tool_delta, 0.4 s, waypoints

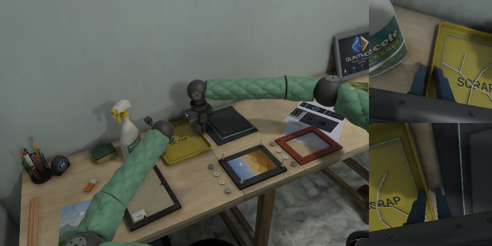R -1 823 1033, 0 100 0, 91 0 40, 20. L -191 821 948, -26 79 56, 91 0 41, 20. Camera 844, -5 60 80, 100 9 0

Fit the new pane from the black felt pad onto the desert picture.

R496509450500500500500 L528509458500500500540
